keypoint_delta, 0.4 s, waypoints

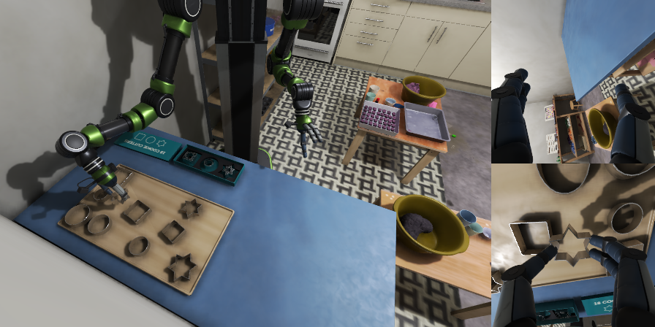R -468 735 456, 0 100 0, -86 0 52, 47, tips 0 -32 145, 12 32 147, -12 32 147. L 276 671 645, 17 32 -93, -6 95 31, 126, tips 0 75 145, 12 -74 147, -12 -74 147. Base. Camera 1612, 1 77 64, 100 -1 0

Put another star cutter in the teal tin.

R646486555488501510511501490t500506499i500494499m500495499 L501500500 B500500500
